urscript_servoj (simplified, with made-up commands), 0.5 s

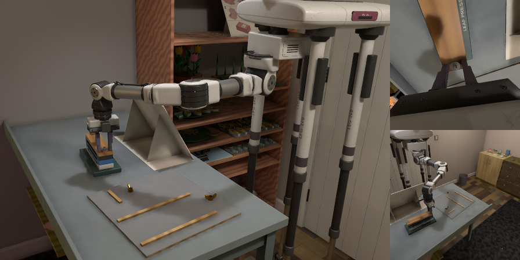R joints -22 91 96 79 -92 -84 34, 815 -175 106, 0 0 -100, -100 1 0, 32. Torso joints 680. Base. Camera 1135 1133 677, -45 -82 -35, -88 47 3
servoj([-0.3877, 1.5909, 1.6765, 1.3730, -1.6090, -1.4704, 0.5947])
rq_move(181)
set_torso([0.680])
set_base([0.000, 0.000, 0.0000])

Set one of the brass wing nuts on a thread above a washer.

servoj([-0.5272, 1.6195, 1.6653, 1.4807, -1.6325, -1.4786, 0.6116])
rq_move(190)
set_torso([0.681])
set_base([0.000, 0.000, 0.0001])
